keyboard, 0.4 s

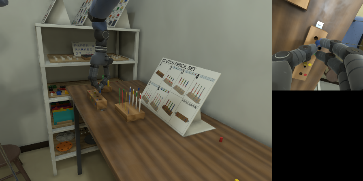R -180 292 912, -3 99 -10, -66 -9 -75, 0, tips 0 -12 176, 15 14 178, -15 6 176. Base. Camera 412, 2 32 95, 100 -5 0

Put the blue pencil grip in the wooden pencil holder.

> d3 f28 w1 j1
